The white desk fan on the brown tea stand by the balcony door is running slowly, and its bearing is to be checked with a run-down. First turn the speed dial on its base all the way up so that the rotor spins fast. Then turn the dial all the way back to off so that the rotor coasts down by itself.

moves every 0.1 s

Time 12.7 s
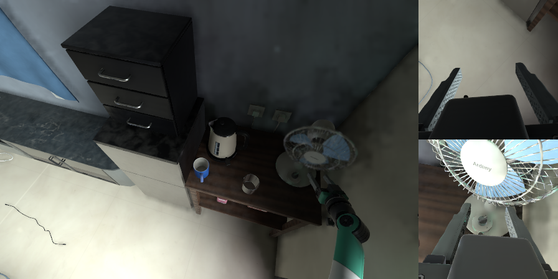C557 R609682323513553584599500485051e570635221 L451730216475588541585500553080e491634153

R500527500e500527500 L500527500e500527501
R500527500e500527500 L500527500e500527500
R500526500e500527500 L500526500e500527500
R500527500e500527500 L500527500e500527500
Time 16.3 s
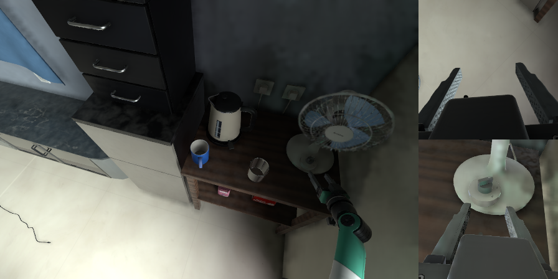C557 R606674325512553584599500486051e568630221 L449723216474588540584500554080e490628152

hold
hold
hold
hold
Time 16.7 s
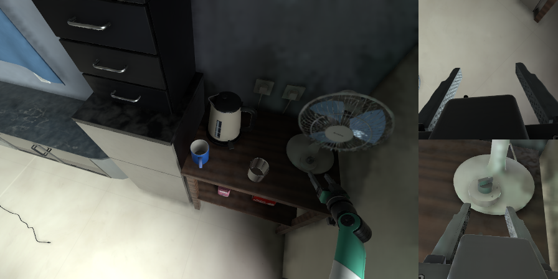C557 R606674325512553584599500486051e568630221 L449723216474588540584500554080e490628152

hold
hold
hold
hold
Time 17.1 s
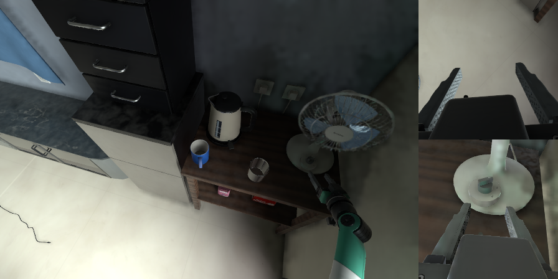C557 R606674325512553584599500486051e568630221 L449723216474588540584500554080e490628152

hold
hold
hold
hold
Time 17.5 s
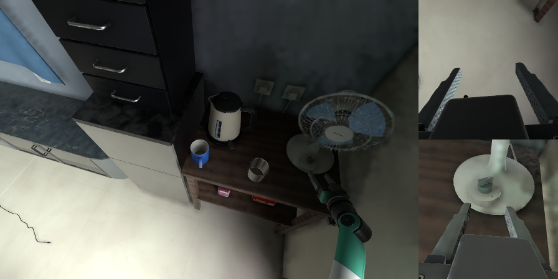C557 R606674325512553584599500486051e568630221 L449723216474588540584500554080e490628152

hold
hold
hold
hold
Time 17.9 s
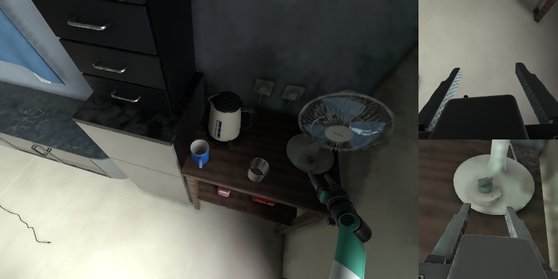C557 R606674325512553584599500486051e568630221 L449723216474588540584500554080e490628152

hold
hold
hold
hold
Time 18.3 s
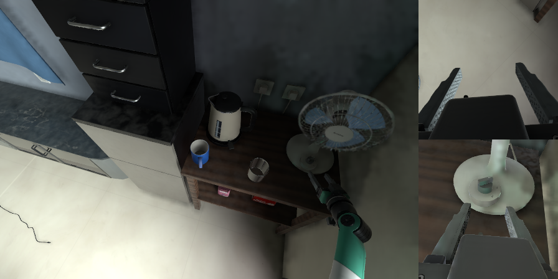C557 R606674325512553584599500486051e568630221 L449723216474588540584500554080e490628152

hold
hold
hold
hold
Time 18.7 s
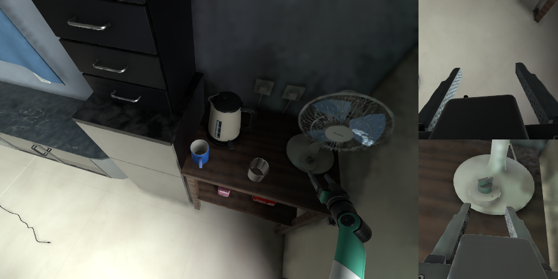C557 R606674325512553584599500486051e568630221 L449723216474588540584500554080e490628152

hold
hold
hold
hold
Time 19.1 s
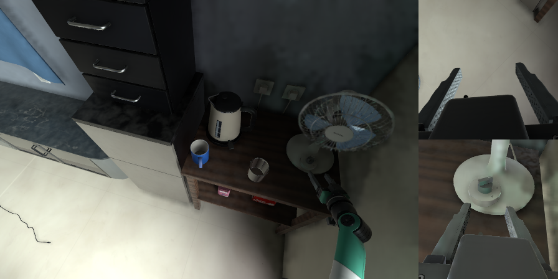C557 R606674325512553584599500486051e568630221 L449723216474588540584500554080e490628152

hold
hold
hold
hold
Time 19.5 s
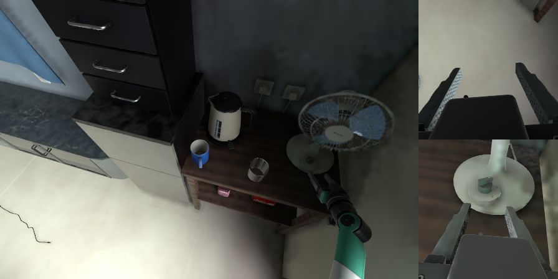C557 R606674325512553584599500486051e568630221 L449723216474588540584500554080e490628152

hold
hold
hold
hold
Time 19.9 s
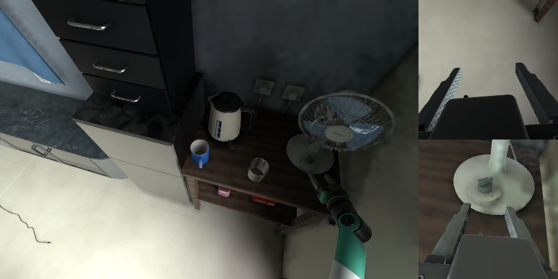C557 R606674325512553584599500486051e568630221 L449723216474588540584500554080e490628152

hold
hold
hold
hold
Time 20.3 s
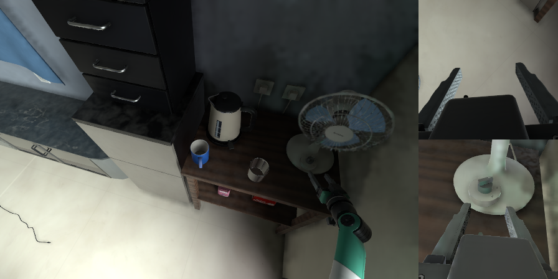C557 R606674325512553584599500486051e568630221 L449723216474588540584500554080e490628152

hold
hold
hold
hold
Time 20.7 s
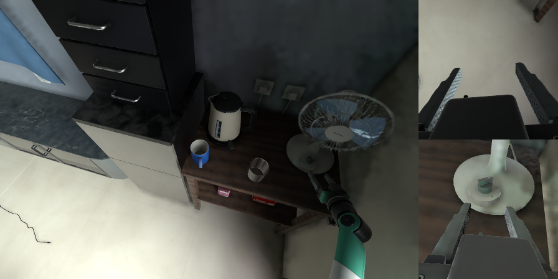C557 R606674325512553584599500486051e568630221 L449723216474588540584500554080e490628152

hold
hold
hold
hold
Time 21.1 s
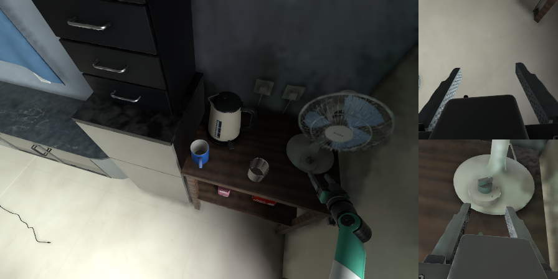C557 R606674325512553584599500486051e568630221 L449723216474588540584500554080e490628152

hold
hold
hold
hold
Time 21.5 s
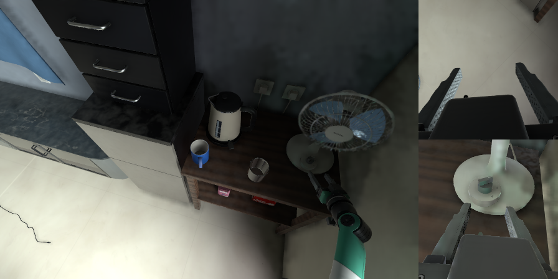C557 R606674325512553584599500486051e568630221 L449723216474588540584500554080e490628152

hold
hold
hold
hold
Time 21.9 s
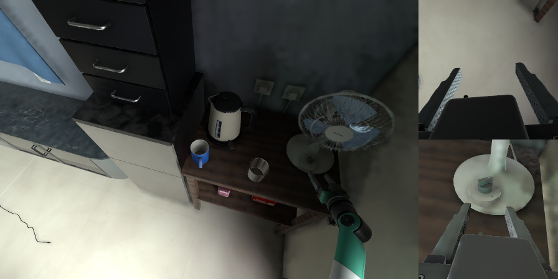C557 R606674325512553584599500486051e568630221 L449723216474588540584500554080e490628152

hold
hold
hold
hold
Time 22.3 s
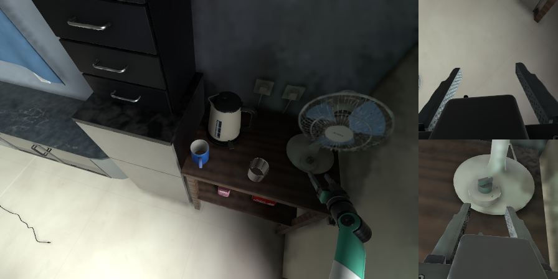C557 R606674325512553584599500486051e568630221 L449723216474588540584500554080e490628152

hold
hold
hold
hold
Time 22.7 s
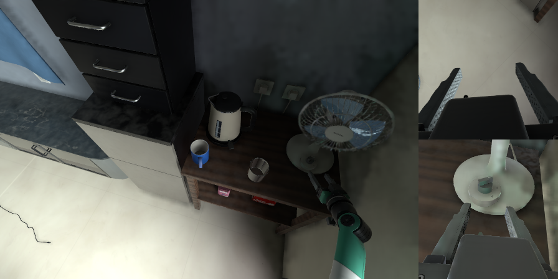C557 R606674325512553584599500486051e568630221 L449723216474588540584500554080e490628152

hold
hold
hold
hold
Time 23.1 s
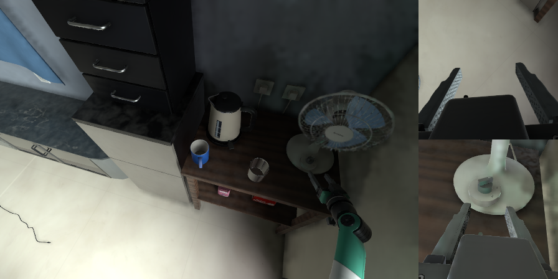C557 R606674325512553584599500486051e568630221 L449723216474588540584500554080e490628152

hold
hold
hold
hold
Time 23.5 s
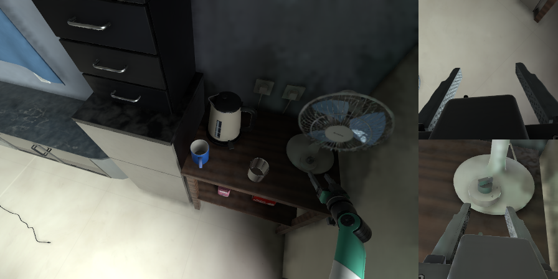C557 R606674325512553584599500486051e568630221 L449723216474588540584500554080e490628152

R500503509499495500500
R501506519498490500500
R502508528497486500500
R503509532496484500500
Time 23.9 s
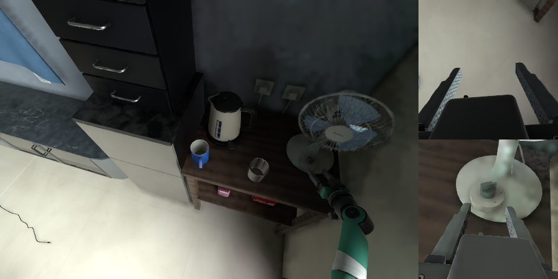C557 R606676331503555584600500496051e572629227 L449723216474588540584500554080e490628152

R503510533495483500500
R503509533496483500500
R502507530497488500500
R499506525
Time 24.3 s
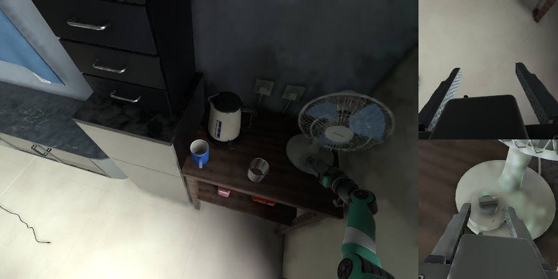C557 R607679341489558581599500513051e582625242 L449723216474588541584500554080e490628152

R497505518
R498504512499500500477
R499503507
R500502503500502500500
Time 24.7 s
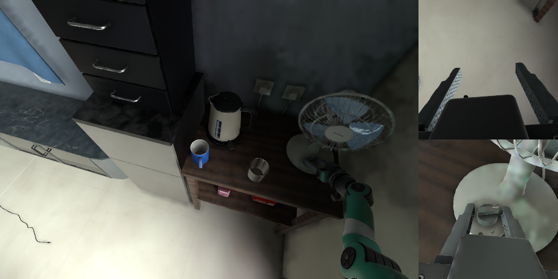C557 R606681345489559580599500514032e584622247 L449723216474588540584500554080e490628152

R500501501500508500500
R501501500500515500500
R502501500500520500500
R502501500500523500495
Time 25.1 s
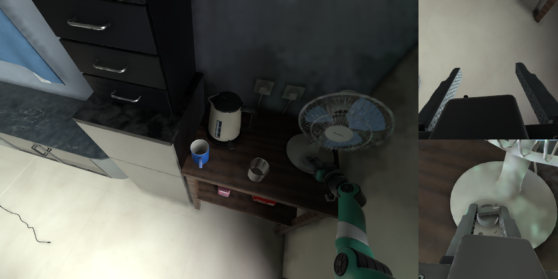C557 R607681346502559581600500498031e581624245 L449723216474588540584500554080e490628152

R502501500500522500500
R501500500500519500512
R501500500501512500500
R500499501501504500500
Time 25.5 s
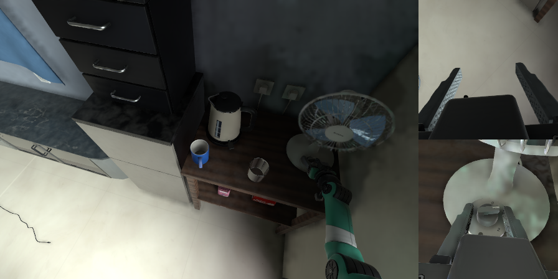C557 R607681346518559579598500478043e576625243 L449723216474588540584500554080e490628152

R499500500500494500500
R499500500500486500500
R499500500500480500500
R499499500500477500500
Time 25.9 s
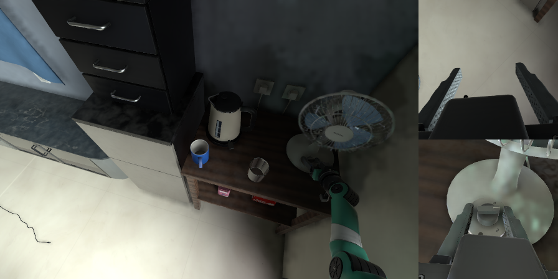C557 R607681345506559580600500493043e578625243 L449723216474588540584500554080e490628152

R499498500501478500500
R499498500501480500485
hold
R499499500500495500500
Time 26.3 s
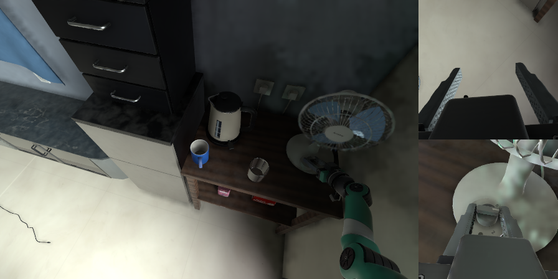C557 R606681345489559580599501513031e584622247 L449723216474588540584500554080e490628152

R500500500500503500500
R501500500500509500496
R501500500500515499500
R501501500500520500500
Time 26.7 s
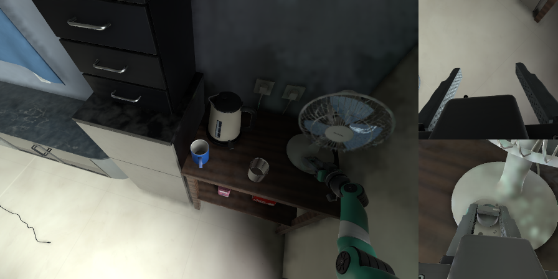C557 R607681345498559581600500502031e582623246 L449723216474588540584500554080e490628152

R502501500500523500500
R502501500500524500500
R501501499500524500500
R501501499500524500500
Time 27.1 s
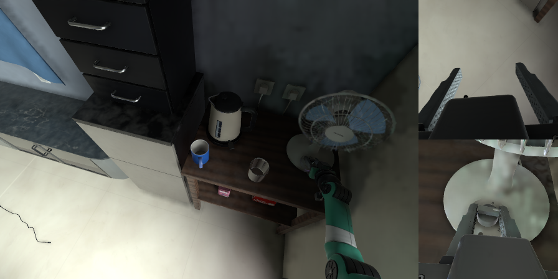C557 R607681345521559578597500474031e576625243 L449723216474588540584500554080e490628152

R501501499500524499500
R501501499500524500500
R501501499500525500500
R501501499500525500500
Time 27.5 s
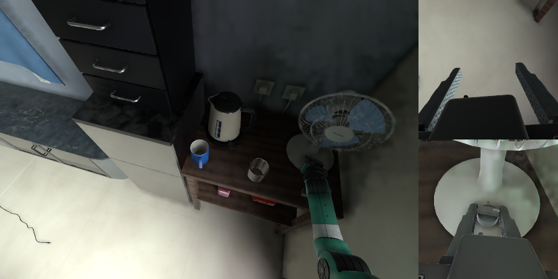C557 R608681345542559569585500448031e572625245 L449723216474588540584500554080e490628152

R501501499500525500500
R501501499500525500500
R501502499500525500500
R500502499500524500500
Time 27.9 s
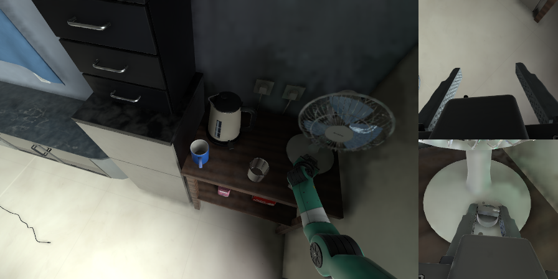C557 R608681345560558554567500426031e568621254 L449723216474588540584500554080e490628152

R500502499499520500500
R500501499499515500500
hold
hold
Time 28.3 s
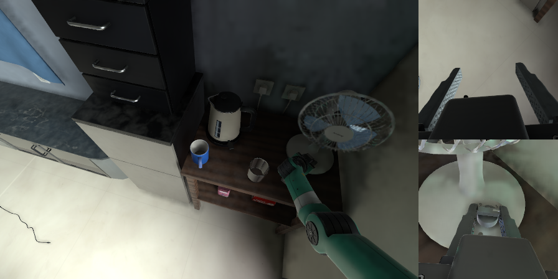C557 R609681345568558544555500416031e566614265 L449723216474588540584500554080e490628152

hold
R498501500500501501500 L499500500
hold
hold
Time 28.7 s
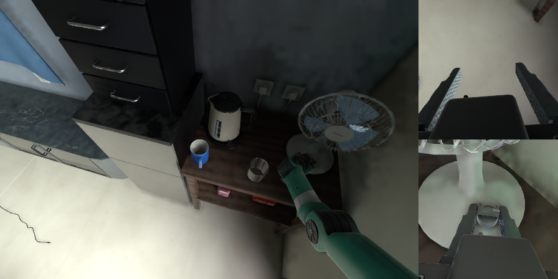C557 R609680345568558544554500416031e565613266 L449723216474588540584500554080e490628152

hold
hold
hold
hold
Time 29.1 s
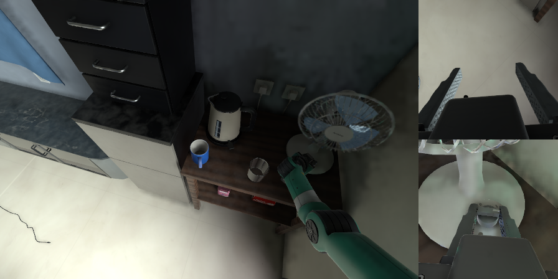C557 R609680345568558544554500416031e565613266 L449723216474588540584500554080e490628152

hold
hold
hold
hold
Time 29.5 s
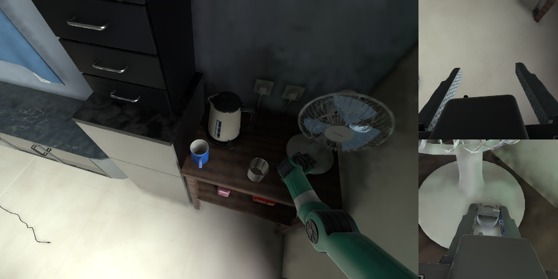C557 R609680345568558544554500416031e565613266 L449723216474588540584500554080e490628152

hold
hold
hold
hold
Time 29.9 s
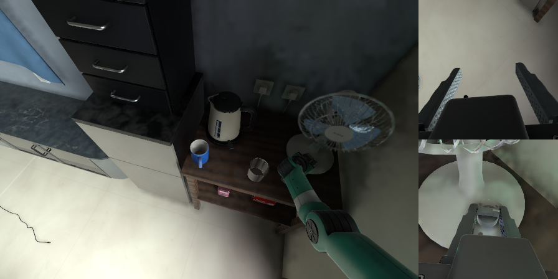C557 R609680345568558544554500416031e565613266 L449723216474588540584500554080e490628152

hold
hold
hold
hold
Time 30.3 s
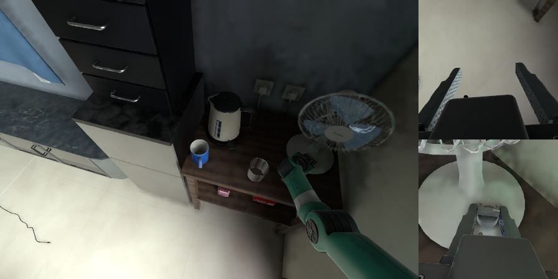C557 R609680345568558544554500416031e565613266 L449723216474588540584500554080e490628152

hold
R498501500500496501500
R498502500500490501500
R498502501500483501500
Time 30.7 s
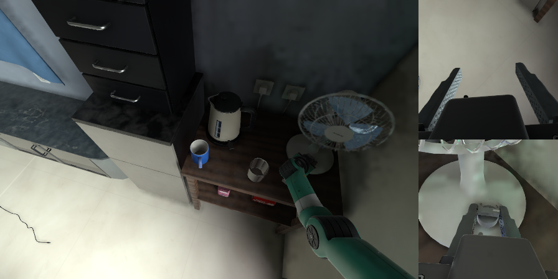C557 R609681345566559547559500419031e566615263 L449723216474588540584500554080e490628152

R497502501500478500500
R497502501500475500500
R497502501500474500500
R497502500500474500500
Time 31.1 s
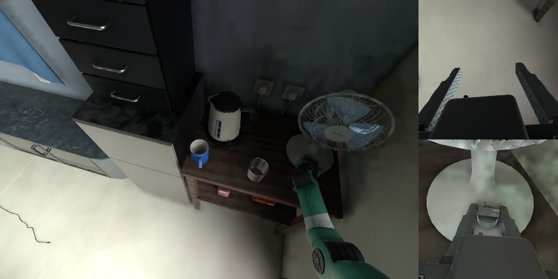C557 R608681345550559563579500438031e569623251 L449723216474588540584500554080e490628152

R497502500500474500500
R497502500500474500500
R497502500500474500500
R497502499500474500500
